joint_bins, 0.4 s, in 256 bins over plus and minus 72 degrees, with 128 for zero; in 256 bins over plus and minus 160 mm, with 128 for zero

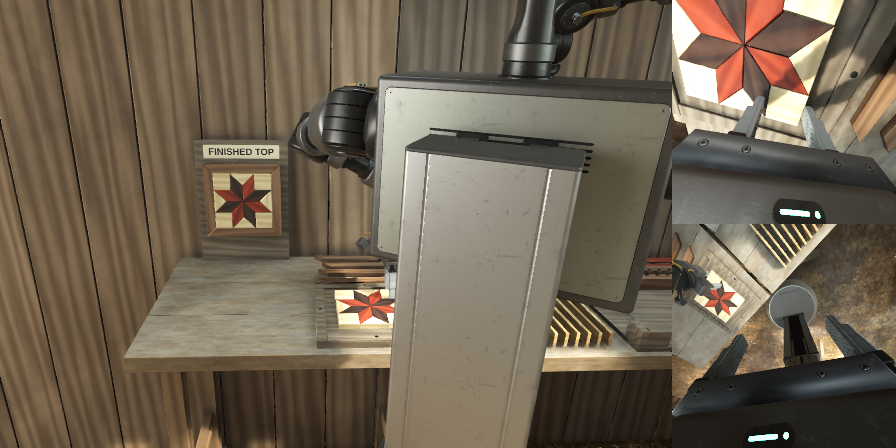R joints 131 0 -88 121 -68 36 -142, 317 13 453, 0 0 -100, 0 -100 0, 110. L joints 73 44 -109 102 -63 -9 87, 415 303 41, -13 -7 -99, 85 51 -15, 53. Torso joints 863. Base. Camera -673 -91 654, 83 43 -35, 46 -89 2

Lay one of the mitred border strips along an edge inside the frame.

128 128 128 128 128 128 128 255 132 129 128 130 125 130 129 124 128 128 128 128
